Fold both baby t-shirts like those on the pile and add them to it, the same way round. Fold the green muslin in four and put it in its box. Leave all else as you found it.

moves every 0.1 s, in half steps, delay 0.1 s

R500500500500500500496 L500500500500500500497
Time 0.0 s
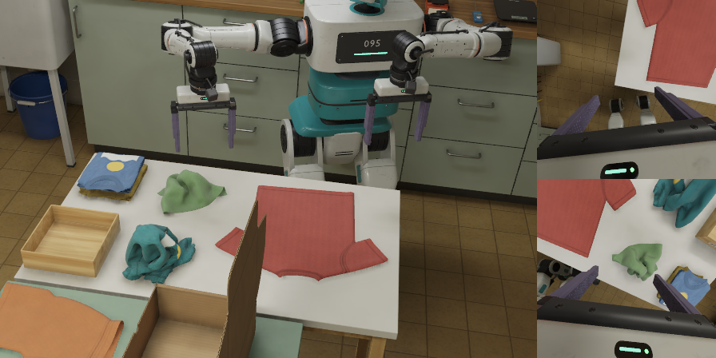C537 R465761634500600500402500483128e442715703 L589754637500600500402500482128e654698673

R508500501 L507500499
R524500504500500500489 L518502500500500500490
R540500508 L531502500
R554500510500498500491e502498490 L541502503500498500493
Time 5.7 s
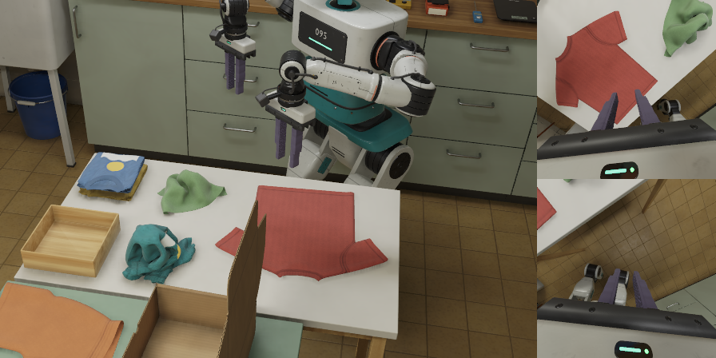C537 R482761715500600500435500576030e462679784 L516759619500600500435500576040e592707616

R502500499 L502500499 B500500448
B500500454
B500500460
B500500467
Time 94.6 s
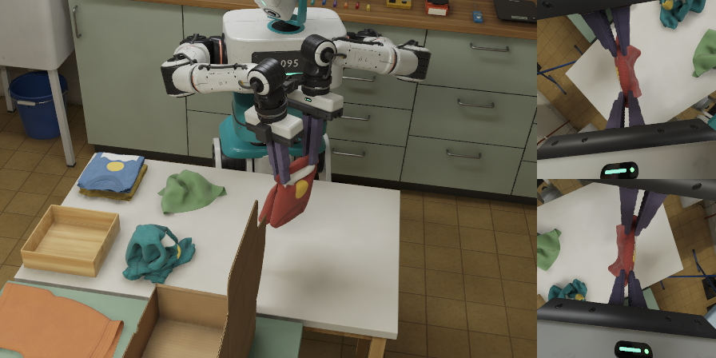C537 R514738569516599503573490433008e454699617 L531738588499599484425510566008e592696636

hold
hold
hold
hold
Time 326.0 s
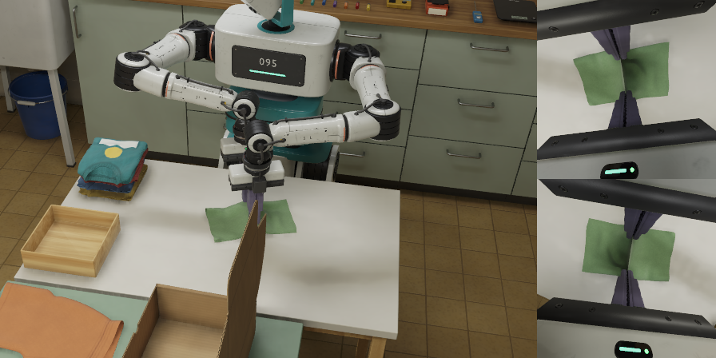C537 R494790618503599485402500479002e420712645 L499789595499600506598500522003e573719607

R501460502 L502460499
R500462500 L502462499
R500462500 L502460499e500474503
R498462501 L499460498
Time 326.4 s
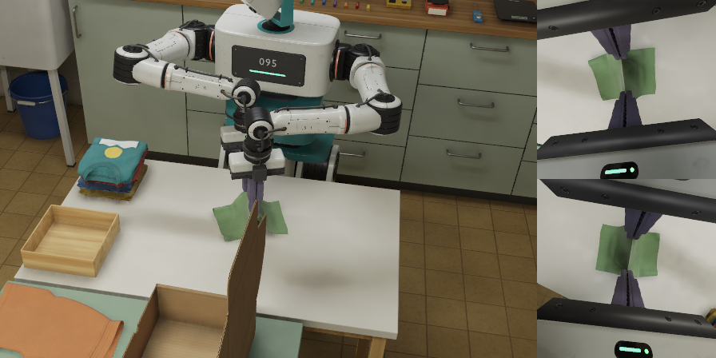C537 R494781618503599485402500479002e420708646 L499781595499600506598500522003e573715607

R500462500 L499460498
R500462500e502476506 L500462500
R501462502e502474506 L502462499
R500462503 L502462499
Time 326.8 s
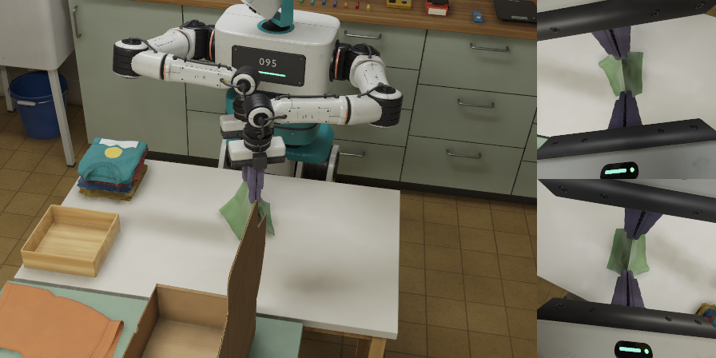C537 R494772618503599485402500479002e420703648 L499772595499600506598500522003e573710608

R498464501 L499464498
R500468500 L499466498
R500474500 L500472500
R501480502 L502480499
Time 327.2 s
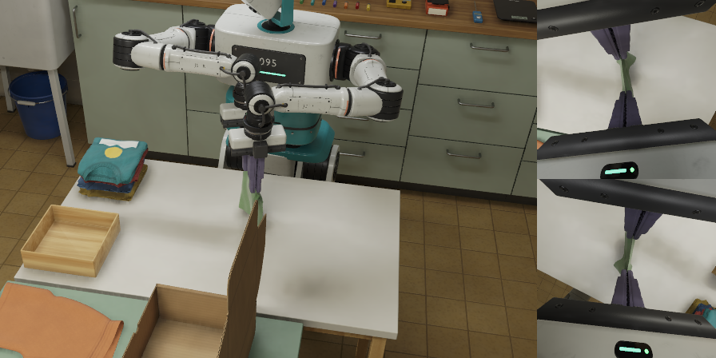C537 R494765618503599485402500479002e420699649 L499764595499600506598500522003e572706608

hold
hold
hold
hold
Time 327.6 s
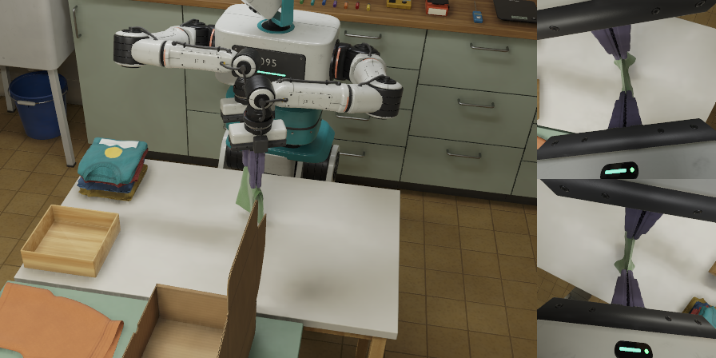C537 R494762618503599485402500479002e420698649 L499762595499600507598500522003e572705608

hold
hold
hold
hold
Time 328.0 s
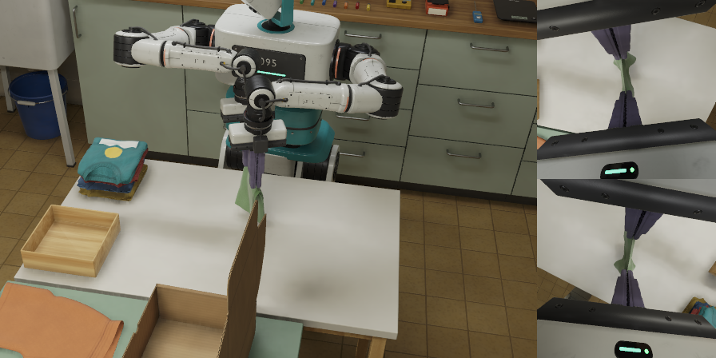C537 R494762618503599485402500479002e420698649 L499762595499600507598500522003e572705608

hold
hold
hold
hold
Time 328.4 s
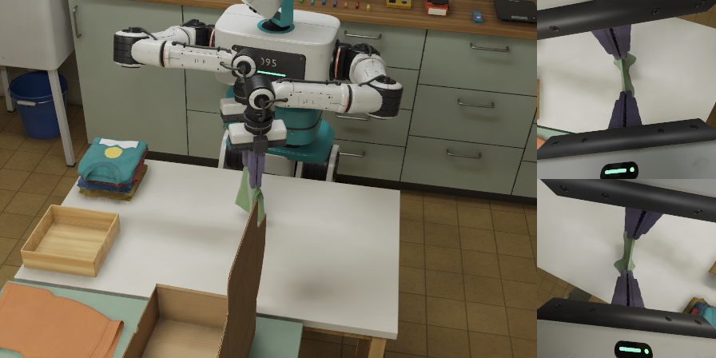C537 R494762618503599485402500479002e420698649 L499762595499600506598500522003e572705608

hold
B500500498
B501500488
R498500501 B503500472
L497500500 B505500457
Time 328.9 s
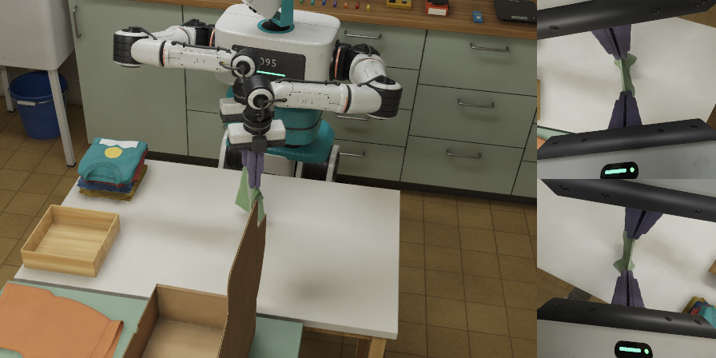C537 R493762618503599485402499480002e419698650 L498762595499600507598500520003e571705608

R496502501 B506500445
L497500500 B507499436
B507499431
R498500501 B507500431
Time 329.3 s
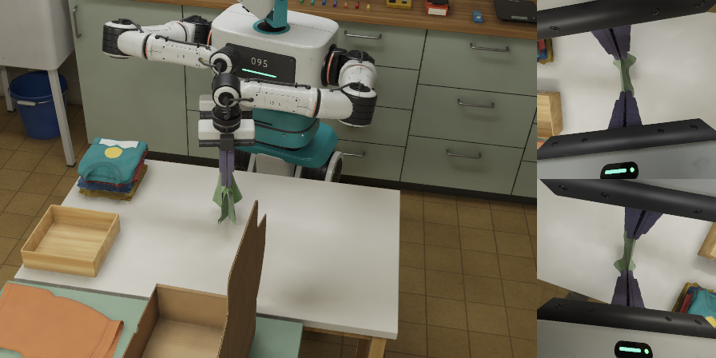C537 R477762621500599485400500496002e410698664 L478761597500600507600500505003e552705598

B507500435
B506500443
B505500454
B503500467
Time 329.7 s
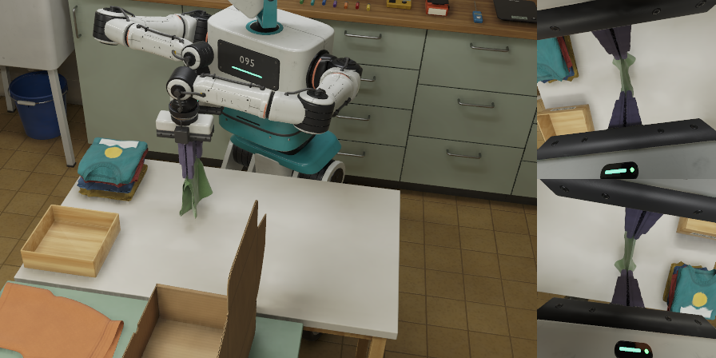C537 R459762627497599485401500516002e401698683 L455762604502600506599499485003e528705590

L502500499 B502500483
R503500500 L503500497
hold
R502500499
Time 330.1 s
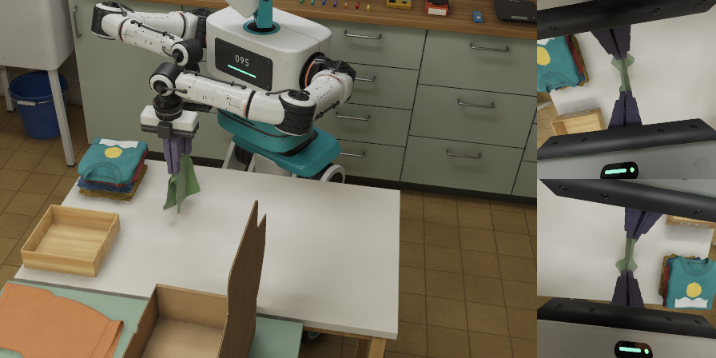C537 R453762630496599485402500522002e399698689 L448762607502600506598499479003e520705588

hold
hold
hold
R500498500 L500498500
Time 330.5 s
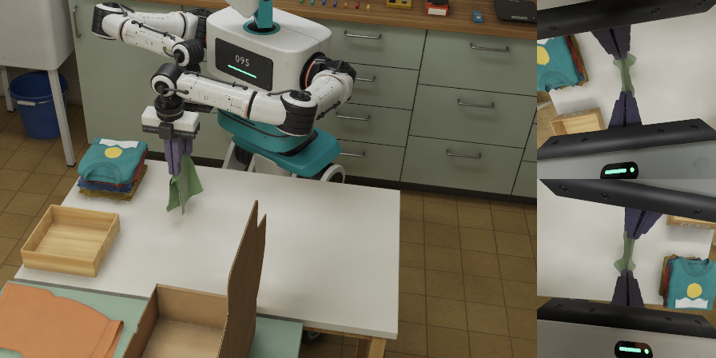C537 R454762630496599485402500522002e400698689 L449762607502600506598500479003e520705588

R497490497500496500500 L500492497500496500500
R494482492500490500500 L501482494500490500500
R488472489500484500500 L502472490500486500500
R486466486499480498500 L503468487500482500500
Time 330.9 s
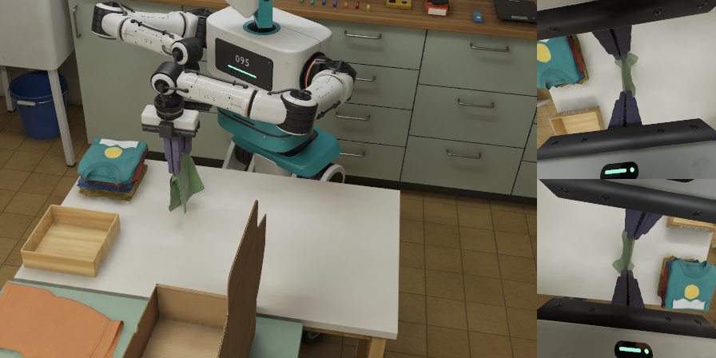C537 R453760629497599485402500518002e400698689 L449760606501600506598500482003e521705588

R483468483498478501500 L499470486501478502500
R479472481500476503500 L499474486501476502500
R479476478500476503500 L497476484500476503500
R478480479500478503500 L496478483499476506500
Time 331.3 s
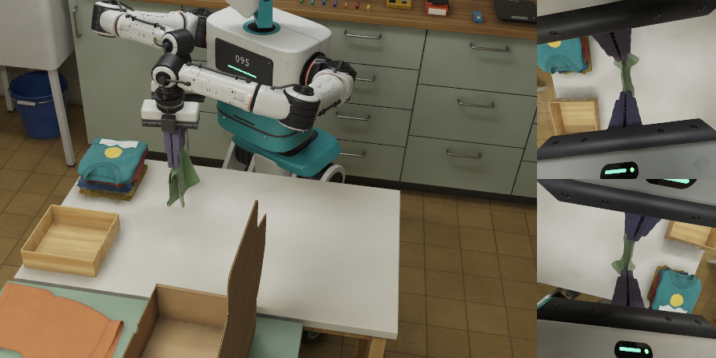C537 R449753625499599485400499502002e399697690 L449753603500600507600500498003e522702588

R478482479499476506500 L493482482499476506500
R478484479499476506500 L493484482501476504500
R475486479499476506500 L493486482501476504500
R472488479499476506500 L492488481499476506500e510488500
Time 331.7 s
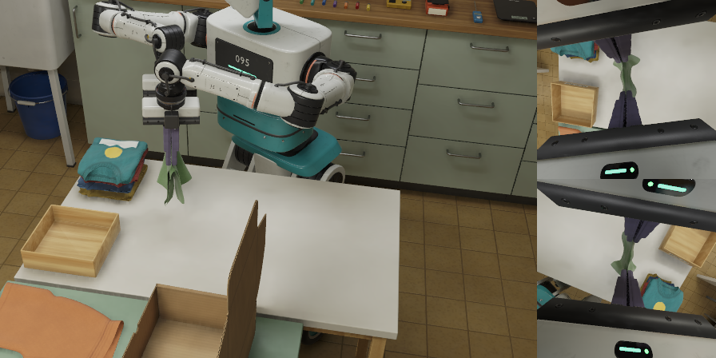C537 R444749621499599485401496484002e400697689 L448749599495600507599504517003e523700588

R472490479499478506500 L492490481499476506500
R472490479499478506500 L492490484499476506500
R471492477498476507500 L489492483499476506500
R468494477496478508500 L487494485498476507500
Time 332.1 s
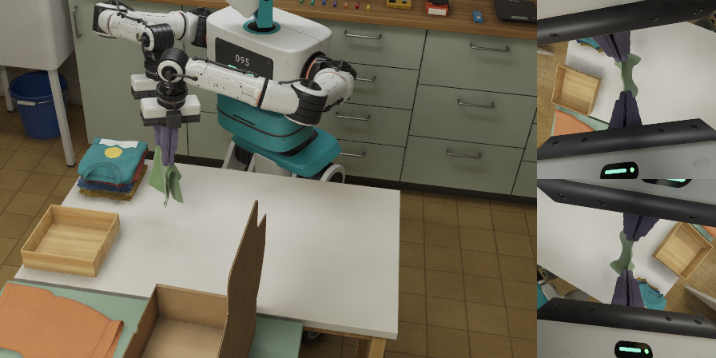C537 R438746616498599484406493466002e400697688 L446747595490599505594508534003e525699588

R467496478496478508500 L486496486496478508500
R464496478496478508500 L483496486496478508500
R463496476495478509500e498496504 L479496487496476508500
R460496476495478509500e498494507 L474496488495476509500
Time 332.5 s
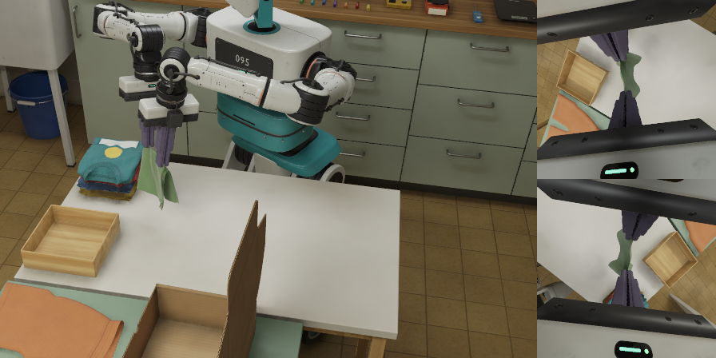C537 R431745612495598482414486451002e400698688 L443745592484599501585514550003e526698588

R458496477495480509500 L471496487495478509500
R458496477495480509500 L470496489496478508500
R457498476495478509500 L467496488496478508500
R457498476496478508500 L468498490496478511500e488490507
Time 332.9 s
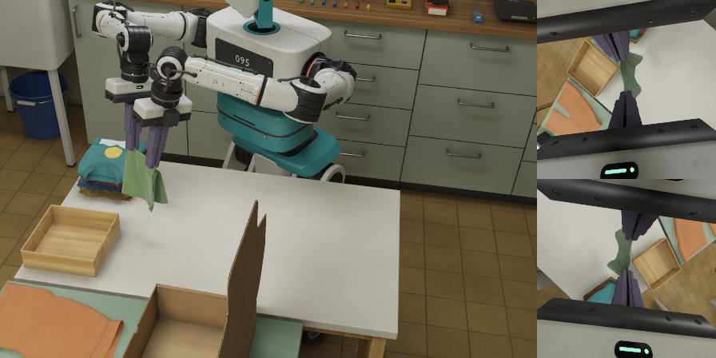C537 R422744606491597477424479438002e399698689 L436745589478597494574521564003e524697589

R457498476496478508500 L467498488496478511500
R458498475495478509500 L468498490495478509500
R457500476493480511500 L467500488494476508500
R457500476492480509500 L467500488492478509500
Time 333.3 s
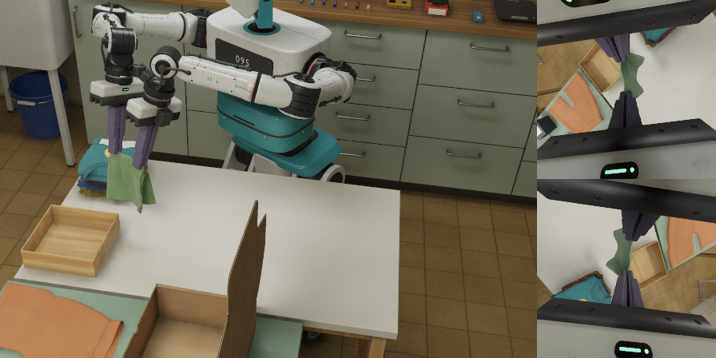C537 R412744601490596473437473427002e399699689 L429744587472595487561528574002e521696591

R457500476491480508500 L467500488492480509500
R456500474489480509500 L466502490489480509500
R456502474488480507500 L463502489489478509500
R456502474488482507500e487510513 L463502489489478509500
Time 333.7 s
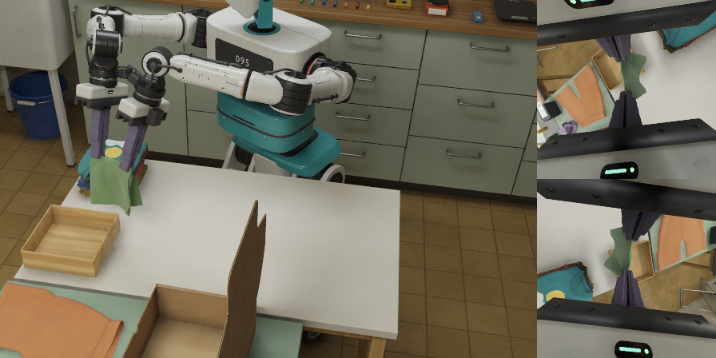C537 R403744596488593465451464420002e397702691 L422744585469592476546536581002e516695594

R456504474489482509500e490508510 L463504489489480509500
R457506473489480509500e491512508 L461504488489480509500
R456506472489480509500 L461506488489478509500
R456506472486482509500 L462506485489480509500
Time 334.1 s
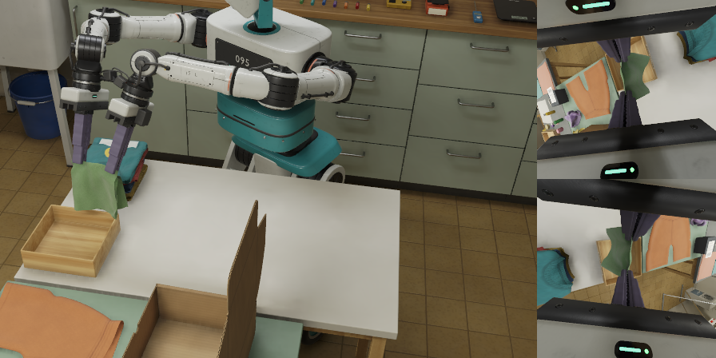C537 R393745590489589456466455417002e395704693 L413745582468588464530545584002e509695598

R457510470485484507500 L463510484486482509500
R459512469484486508500 L464514481484484508500
R465520470482488507500 L465520480482486507500
R467524473484490506500 L468524480484488506500
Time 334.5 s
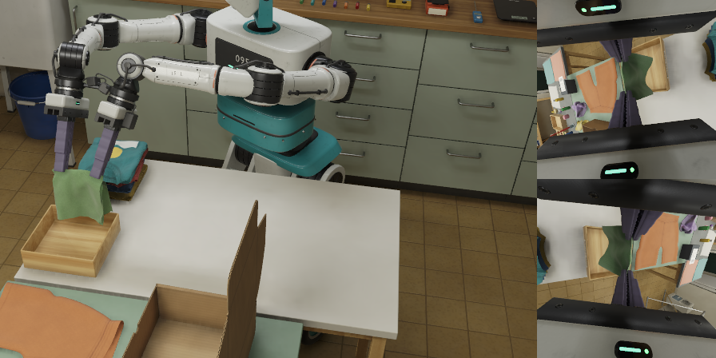C537 R383747584490583446479445419002e393709694 L405747579469582451515555582002e501697604

R473522476485492504500 L473522483485490504500
R480516482490494503500 L481518487490492503500
R491510492494498502500 L491508492
hold
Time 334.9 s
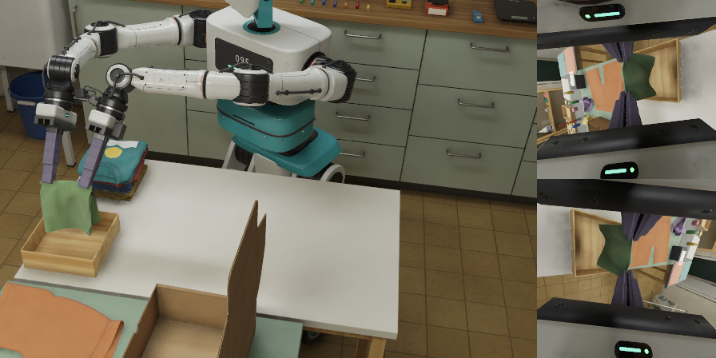C537 R377752579491577437487436424002e391715695 L399752575471575441506563577002e494701609

hold
L501500502
hold
hold
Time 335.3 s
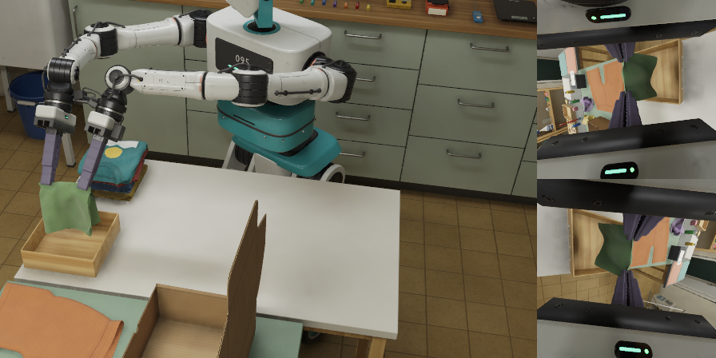C537 R377752579490576436487435425002e391715695 L399752575471575440506564577002e494701609

hold
hold
hold
hold
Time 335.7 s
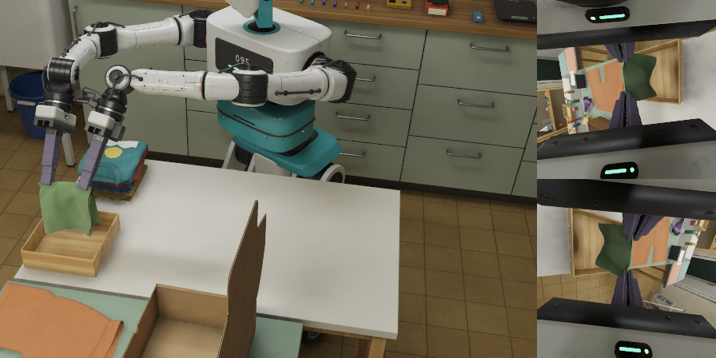C537 R377752579490576436487436425002e391715695 L399752575471575441506564577002e494701609

hold
hold
hold
hold
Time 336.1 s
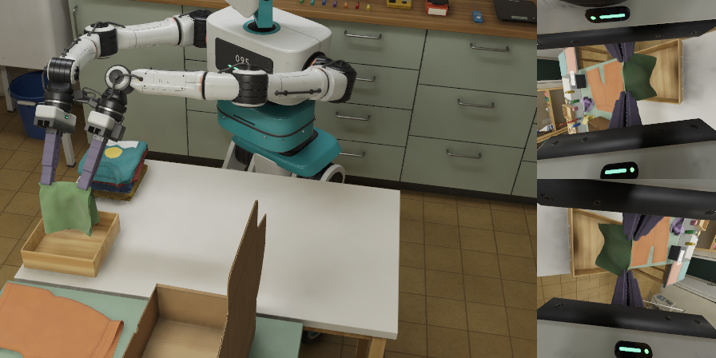C537 R377752579490576436487436425002e391715695 L399752575471575441506564577002e494701609

hold
hold
R498498491497498500500 L498500491497500500500e497496505
R496498483494498499500 L497498484493502501500
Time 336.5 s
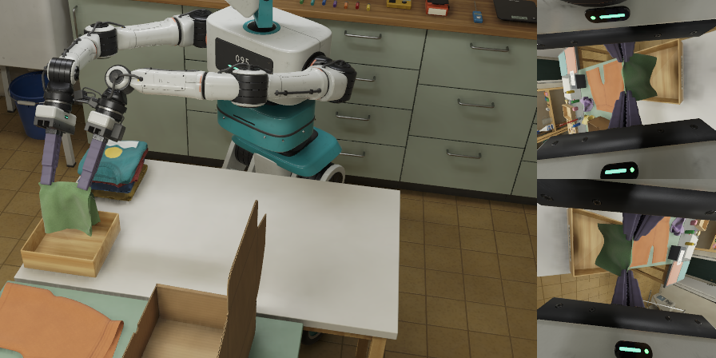C537 R377752579490576436487436425002e391715695 L399752575471575441506564577002e494701609

R495498475492500499500 L494496477490502500500
R495496468488500502500 L493496469487502500500
R491496464486498501500 L492496465486504499500
R492496462486498501500 L492498462483504498500
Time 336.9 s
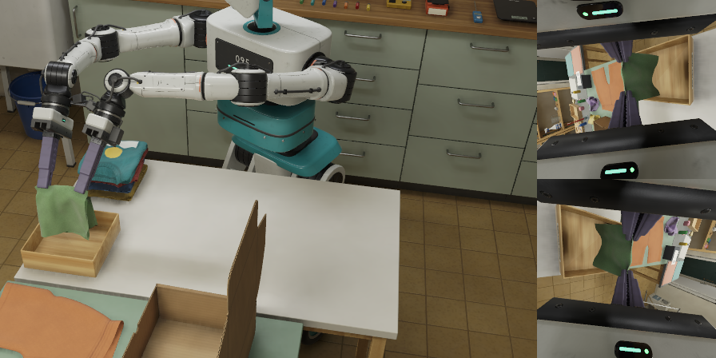C537 R376752574491572432487431429002e392717693 L398752570470570436507569572002e493701610

R494496461486500501500 L494498461483504498500
R493498459484500503500e510508481 L492498462484504500500
R494500458484498503500 L494498461484502500500
R493500459484498503500 L493500459483502501500
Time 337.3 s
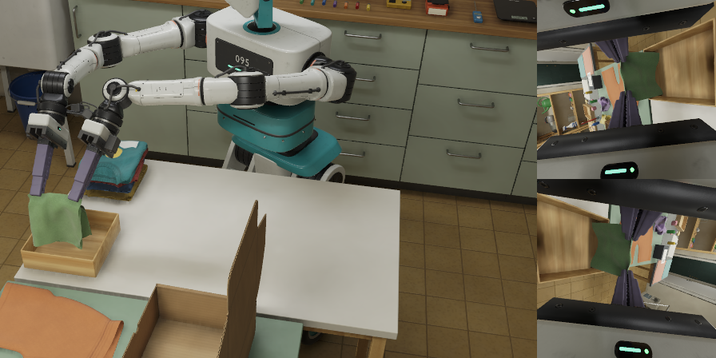C537 R374751565491565424489424436002e395720689 L396751562469563429510577563002e492703610

R493502457483500501500 L493502457483500501500
R492500455481502502500 L493500454484500503500
R494500458483500504500 L494500458483500504500
R495502463484500503500 L494504464483500504500
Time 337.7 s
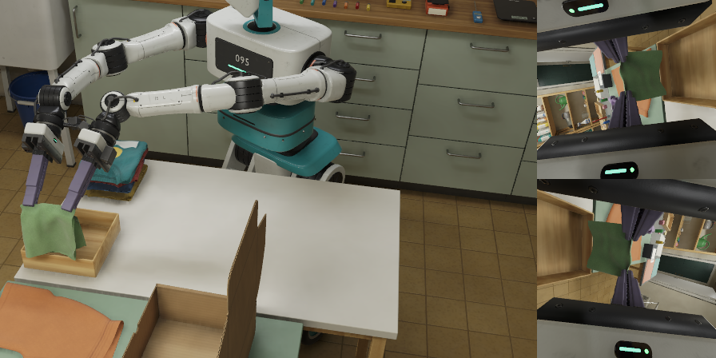C537 R373751556490554417491416446002e399723684 L395751552468553422509584553002e491707611

R497508471486500501500 L494506474487500503500
R496514480488500502500 L498512481488500502500
R497520487491502502500 L499520486
R498528491 L500528490496500501500
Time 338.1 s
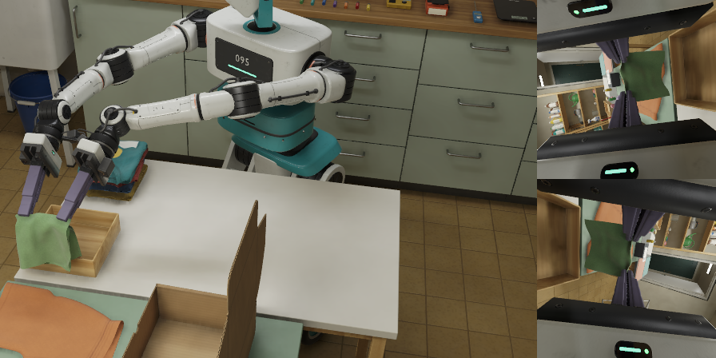C537 R372753549490545411492411455002e403728680 L393753546467544417507589544002e490711611

R498528494496500501500 L499528496496500501500
R500522497 L499524498
R500512500
hold
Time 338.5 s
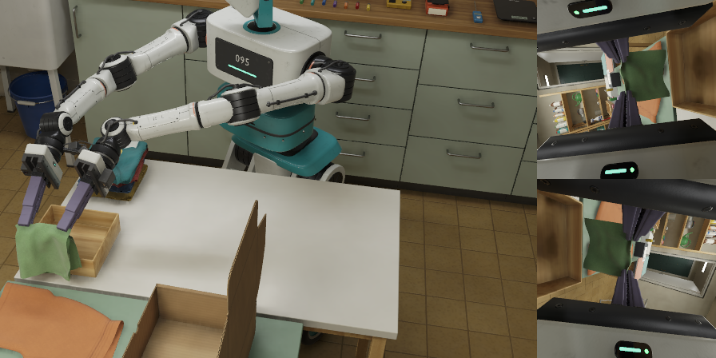C537 R371759548489542410493409458002e404732679 L393759544466541415507591542002e489715611

hold
L500500500
hold
R500500500
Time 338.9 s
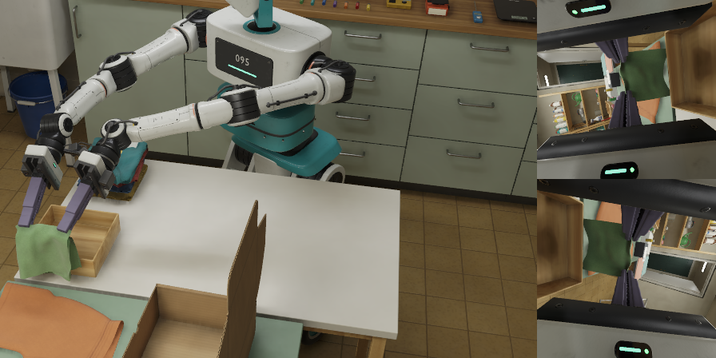C537 R371759548489542410493409458002e404732679 L393759544466541415507591542002e489715611

hold
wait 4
R501506504 L501504504e498492504
R502512509503500500500 L502510509502500499500e500494503
R501518514504500499500 L503516513504500499500
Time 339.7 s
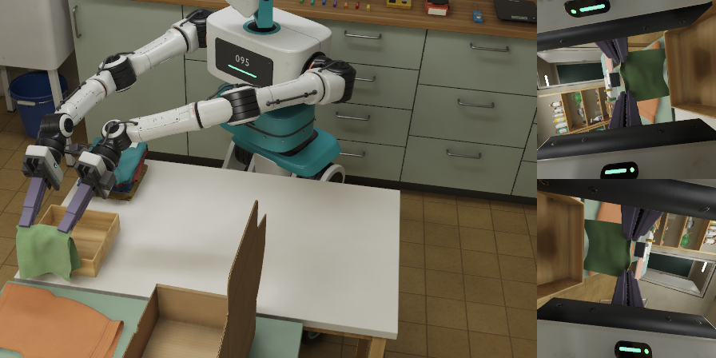C537 R372760548489543410493410458002e403732680 L393760545466541415507591541002e489715612

R502520519506500501500 L504522517507500499500
R503524526509500498500 L503522523509500498500
R503520529512500498500e479490522 L503522526512500498500
R504518530514500499500 L506520529513500497500
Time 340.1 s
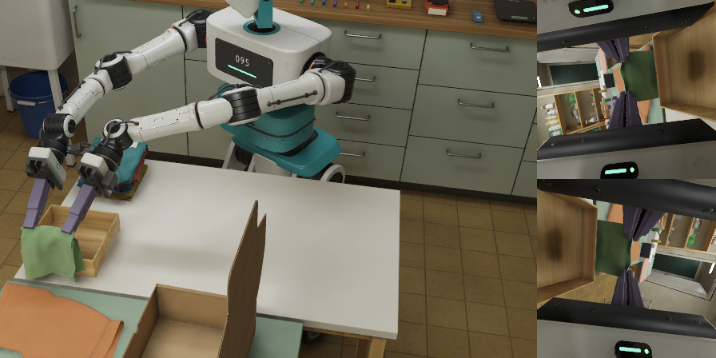C537 R372764553489548413492412453002e400733684 L394764549467546418508588547002e489715611

R505518532514500499500 L505518532516500497500
R507520533513500497500 L505518532516500497500
R504518533515500496500 L504518533514500499500
R505518532516498497500 L505518532513500497500
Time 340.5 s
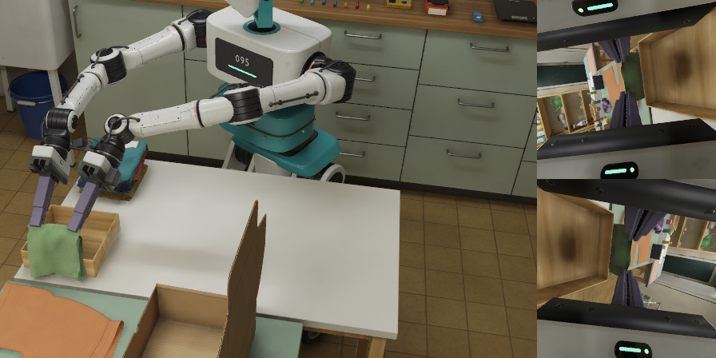C537 R373769560490556418490417444002e396731688 L395768556468556424510582556002e490713610

R507518531514498499500 L505520532514500499500
R505522532514500499500 L504522530514500499500
R504522530516500497500 L504524530516500497500
R504522530516500497500 L506522529515500496500
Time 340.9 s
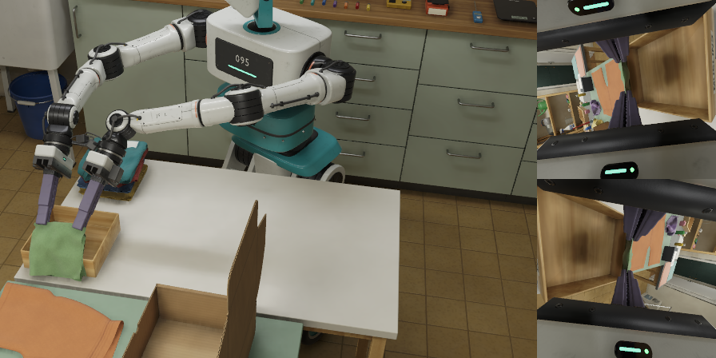C537 R375773567491565425490424435002e393730691 L396773563468564430511576564002e491713609

R504524530516500497500 L504522530516500497500
R504524530516500497500 L504524530514500499500
R506524529516500497500 L506524529514500499500
R506524529516500497500 L504524530517498496500e497500505
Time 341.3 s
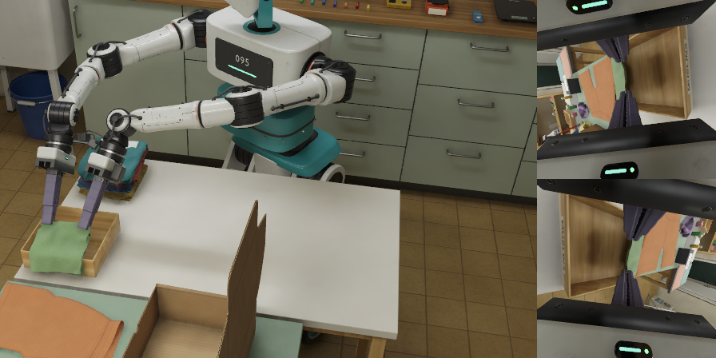C537 R375778574492574433488433427002e393729693 L398778570470572438513568572002e491714608

R506524529517498496500 L504524530519498495500
R504526530519498495500 L504526530517500496500
R504526527519498495500 L506528526517500496500
R505526525520500496500 L505526525520500496500
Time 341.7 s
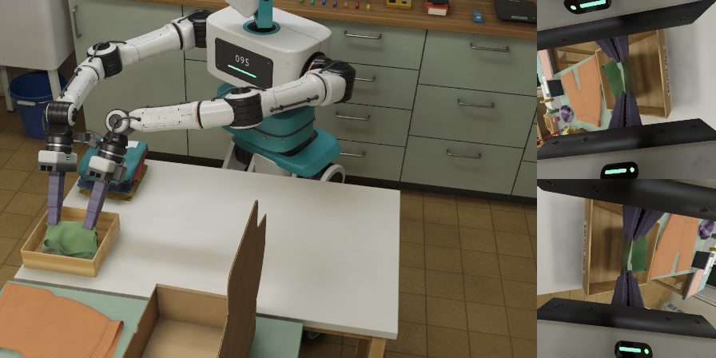C537 R377784580496582443486443419002e393729692 L399784576473581448514557581002e491715609

R503526523520500496500 L502526524520498496500
R504524520519500498500 L502524519517498496500
R503522516516500497500 L503522516516500497500
R502518512513500497500 L503516513514502499500
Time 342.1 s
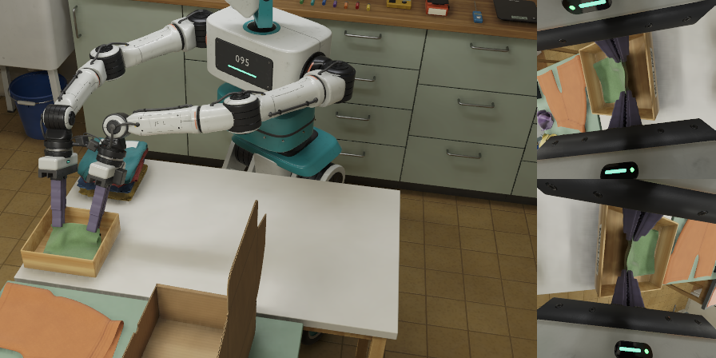C537 R378789585498590456485456412002e395728688 L399789581476588459515545588002e490719609

R502512509510500500500 L501512507510500500500
R502506506506500501500
L501502502
hold
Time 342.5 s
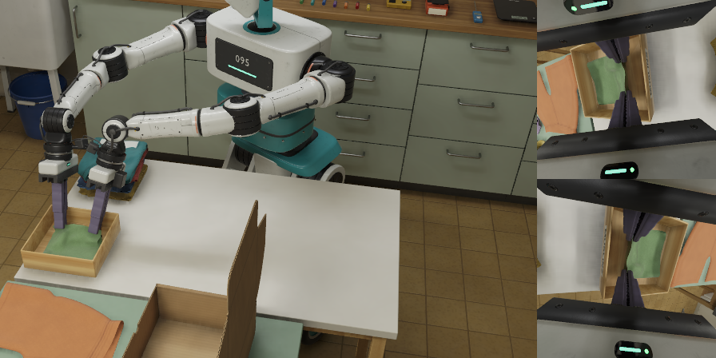C537 R378791586499592461485461409002e398728685 L400791582476591465515539591002e490721609

hold
hold
hold
R500502500502500499500 L498502501502500499500
R501504502 L500502503504500499500
